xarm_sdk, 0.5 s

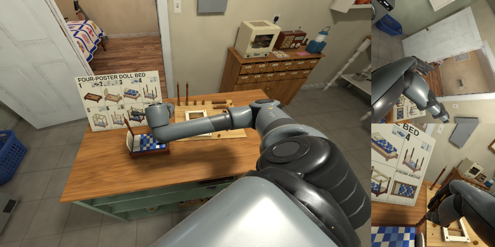R 562 -205 150, 22 0 -98, 66 -74 15, 4, tips 17 35 123, 24 57 125, 6 54 124, -14 43 56. L 431 153 630, 67 -73 13, -71 -59 38, 96, tips 17 13 122, 29 -106 123, 6 -107 125, -18 -107 121. Base. Head -33 50. Camera 115 -42 661, 54 -35 -76, -54 -84 0
right.set_servo_cartesian([561.8, -204.8, 149.8, 171.4, -9.1, 43.0])
right.set_gripper_position(38)
right.move_thumb(16.8, 34.9, 123.5)
right.move_index(24.4, 57.4, 125.0)
right.move_middle(5.6, 54.0, 123.9)
right.move_ring(-13.6, 43.4, 56.2)
left.set_servo_cartesian([430.8, 153.0, 630.2, 71.5, -66.1, 59.9])
left.set_gripper_position(850)
left.move_thumb(16.8, 12.6, 122.0)
left.move_index(29.1, -106.0, 123.5)
left.move_middle(5.6, -106.9, 124.6)
left.move_ring(-18.0, -107.0, 121.0)
base.move(0.0, 0.0, 0.0)
head.move(-32.8, 49.8)

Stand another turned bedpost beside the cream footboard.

right.set_servo_cartesian([562.0, -204.3, 137.2, 171.4, -9.1, 43.0])
right.set_gripper_position(0)
right.move_thumb(17.7, 44.7, 120.2)
right.move_index(23.5, 49.9, 122.5)
right.move_middle(5.6, 51.0, 122.6)
right.move_ring(-13.4, 43.4, 56.1)
left.set_servo_cartesian([430.8, 153.1, 630.2, 71.4, -66.1, 59.9])
head.move(-32.6, 49.7)
